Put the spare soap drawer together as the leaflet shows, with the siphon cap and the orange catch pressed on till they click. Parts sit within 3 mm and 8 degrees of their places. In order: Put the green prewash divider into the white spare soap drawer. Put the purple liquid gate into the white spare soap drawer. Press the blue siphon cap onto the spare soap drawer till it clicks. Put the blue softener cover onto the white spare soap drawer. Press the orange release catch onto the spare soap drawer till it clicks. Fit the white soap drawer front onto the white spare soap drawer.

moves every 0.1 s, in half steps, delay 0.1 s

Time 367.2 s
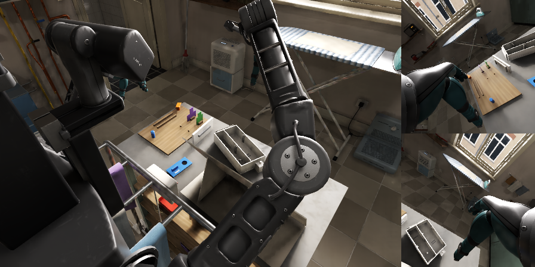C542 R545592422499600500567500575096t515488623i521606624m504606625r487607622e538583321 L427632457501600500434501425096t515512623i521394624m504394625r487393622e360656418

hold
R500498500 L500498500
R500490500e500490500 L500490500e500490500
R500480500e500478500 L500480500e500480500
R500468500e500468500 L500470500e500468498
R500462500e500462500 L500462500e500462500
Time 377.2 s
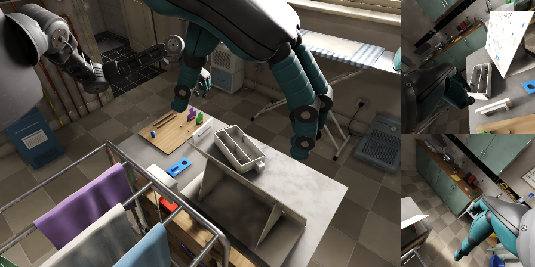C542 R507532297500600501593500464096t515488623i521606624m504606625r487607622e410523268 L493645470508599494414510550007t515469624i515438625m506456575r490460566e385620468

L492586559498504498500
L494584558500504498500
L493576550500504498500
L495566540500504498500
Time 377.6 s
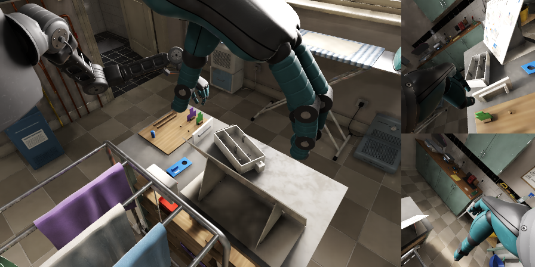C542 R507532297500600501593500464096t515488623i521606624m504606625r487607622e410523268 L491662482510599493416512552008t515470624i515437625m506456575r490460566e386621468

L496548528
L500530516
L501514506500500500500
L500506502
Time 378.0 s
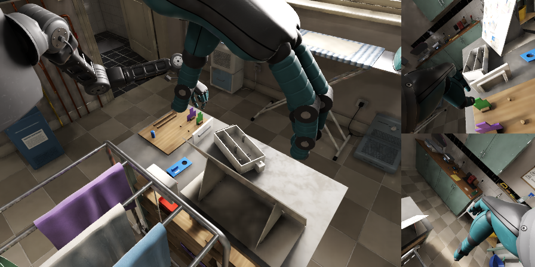C542 R507532297500600501593500463096t515488623i521606624m504606625r487607622e410523268 L491670485510599492416513553008t515470624i515437625m506456575r490460566e387621468

hold
hold
L500506500
L500514500
L498526498498502502500
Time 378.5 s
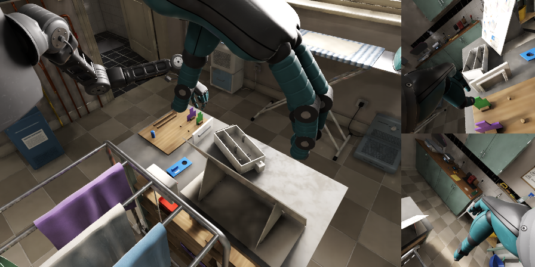C542 R507532297500600501593500464096t515488623i521606624m504606625r487607622e410523268 L491671486510599492416513553008t515470624i515437625m506456575r490460566e388621467

L498532498
L500534500
L500530500
L500522500
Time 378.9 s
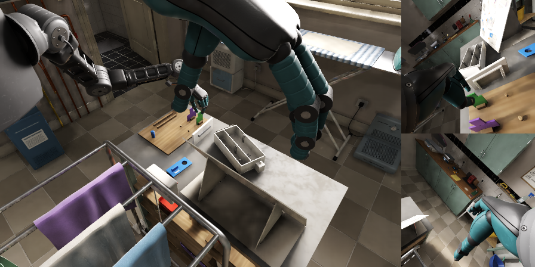C542 R507532297500600501593500463096t515488623i521606624m504606625r487607622e410523268 L491678485509599491417513554008t515470624i515437625m506456575r490460566e389622466

L500514500
L500506500
L500502500
hold
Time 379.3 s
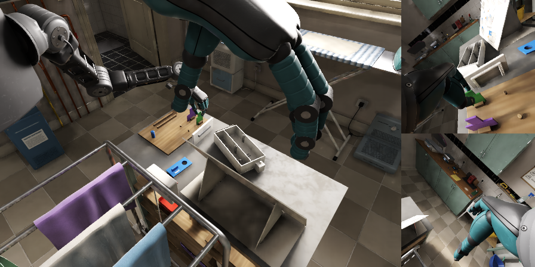C542 R507532297500600501593500464096t515488623i521606624m504606625r487607622e410523268 L491680485509599491417512554008t515470624i515437625m506456575r490460566e390622466

hold
Lt500495500i501504500
hold
Lt500495500i500505500
Lt500495500i500505500
Lt500496500i500505500
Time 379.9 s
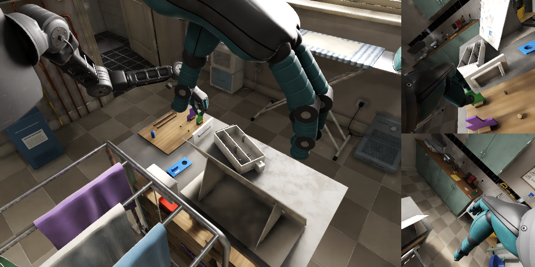C542 R507532297500600501593500464096t515488623i521606624m504606625r487607622e410523268 L491680485509599491417512554001t515465624i516442625m506456574r490460566e390622466

Lt500495500i501505500
Lt500495500i501505500
Lt500499500i500502500
Lt501489496i502512495m500500498r500500499
